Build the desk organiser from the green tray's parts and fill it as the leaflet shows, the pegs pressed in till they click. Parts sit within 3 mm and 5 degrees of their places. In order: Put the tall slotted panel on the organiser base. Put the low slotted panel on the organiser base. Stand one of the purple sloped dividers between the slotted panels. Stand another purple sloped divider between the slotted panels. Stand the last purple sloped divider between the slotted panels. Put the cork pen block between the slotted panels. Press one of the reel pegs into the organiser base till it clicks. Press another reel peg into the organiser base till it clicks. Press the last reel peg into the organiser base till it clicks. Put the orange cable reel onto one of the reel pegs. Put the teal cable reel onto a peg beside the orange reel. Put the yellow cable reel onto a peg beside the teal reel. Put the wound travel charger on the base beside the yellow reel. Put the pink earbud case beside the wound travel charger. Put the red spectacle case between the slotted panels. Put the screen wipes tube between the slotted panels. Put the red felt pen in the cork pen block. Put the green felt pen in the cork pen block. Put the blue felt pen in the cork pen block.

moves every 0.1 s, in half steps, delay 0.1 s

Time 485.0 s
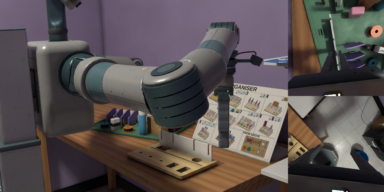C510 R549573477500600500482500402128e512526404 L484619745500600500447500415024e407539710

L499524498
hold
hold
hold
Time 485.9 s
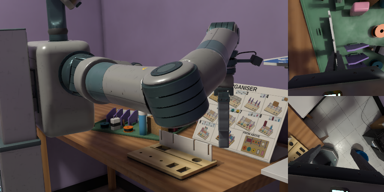C510 R549573477500600500482500402128e512526404 L484624745500600500447500415005e407541710

L498486499
L498462499
L501430498e501468504
Re503502503 L501398496
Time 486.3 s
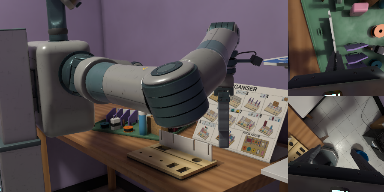C510 R549573478500600500482500402128e512526404 L484622745500600500447500415005e407541710

L501376490
L502360486
L503356476
L507354467
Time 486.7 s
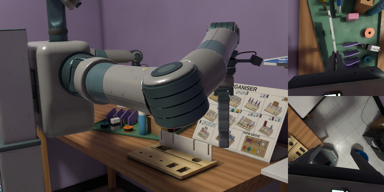C510 R549573477500600500482500402128e512527404 L484604744501600500447501415005e406534710

L512364449500502500500
L515378432500504500500
L521404412501504498500
L526436395501506498500
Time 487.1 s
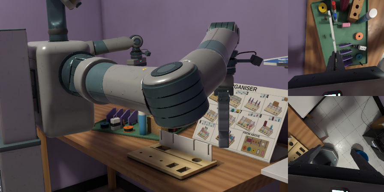C510 R549573477500600500482500402128e512527404 L486584737501600501446501416005e405527710

L530466380501506496500
L533490368499508496500e508498500
Re504500501 L536504360499508496500e516498501
L537510355499508496500e527498499
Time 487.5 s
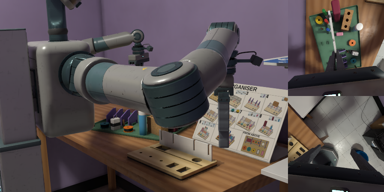C510 R549573477500600500482500402128e512527404 L491578719503600502444503417005e405525710

L538514353499508496500e534502499
L538514353500510494500e544504498
L538514353500510494500e549502497
L536514352500510494500
